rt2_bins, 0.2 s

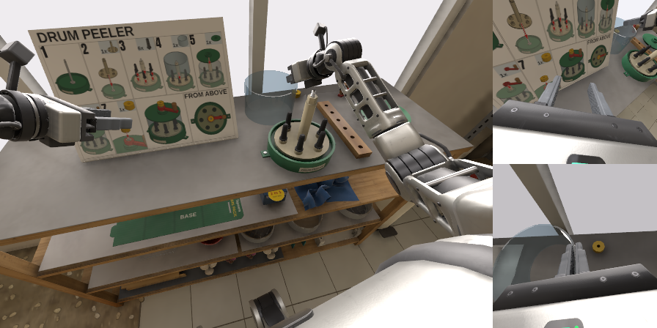R 641 -406 95, 79 3 -61, 4 -100 0, 5. L 533 83 156, 52 -63 -57, -77 -64 0, 52. Base. Head -23 49. Camera 112 -30 415, 60 -25 -76, -39 -92 0

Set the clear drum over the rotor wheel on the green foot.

0 127 128 132 128 128 127 255 128 128 128 128 128 128 135 128 128 128 128 128
